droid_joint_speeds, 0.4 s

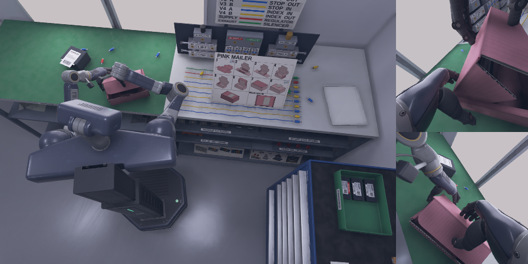R joints 13 73 -57 99 45 -99 44, 499 5 1007, 0 0 -100, 94 34 0, 58, tips 15 10 124, 22 84 126, 4 83 125, -12 84 122, -27 86 109. L joints 23 43 -28 84 53 -84 -25, 569 107 904, 2 -22 -97, -70 69 -18, 96, tips 15 12 123, 20 -106 124, 4 -106 125, -12 -105 122, -28 -104 102. Torso joints 521. Base. Camera -324 -330 2140, 38 -3 -92, -12 -99 -1

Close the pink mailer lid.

[0.05, -0.12, -0.08, 0.01, -0.14, 0.16, -0.03, 0.40, 0.000, 0.000, 0.000, 0.000, -0.003, 0.000, 0.000, 0.000, 0.000, 0.000, 0.000, 0.000, 0.000, 0.000, 0.000, 0.00, 0.01, 0.00, -0.01, 0.00, -0.01, 0.00, 0.00, 0.000, 0.000, 0.000, 0.003, -0.002, -0.002, 0.000, 0.000, 0.000, 0.000, 0.000, 0.000, 0.000, 0.000, 0.000, -0.001, 0.000, 0.000, 0.000]
